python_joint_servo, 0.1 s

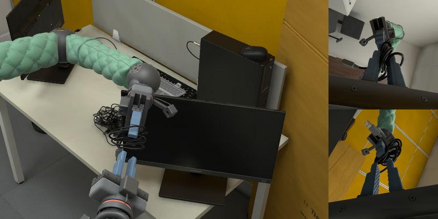R joints 114 48 -125 134 -96 -25 -137, 573 33 590, 11 99 4, -79 7 61, 16. L joints 49 60 -45 128 145 -42 40, 583 102 597, -10 -99 -3, 18 -5 98, 15. Torso joints 827. Camera 638 -735 1373, 1 77 -64, 100 -1 1
right.servo_j([1.998, 0.838, -2.174, 2.337, -1.674, -0.433, -2.385])
right.gripper.move(0.016)
left.servo_j([0.860, 1.041, -0.793, 2.226, 2.526, -0.728, 0.690])
left.gripper.move(0.015)
torso.move(0.827)

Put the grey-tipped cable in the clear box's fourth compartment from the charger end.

right.servo_j([2.005, 0.833, -2.182, 2.334, -1.686, -0.437, -2.260])
left.servo_j([0.850, 1.050, -0.781, 2.224, 2.538, -0.738, 0.682])
left.gripper.move(0.011)
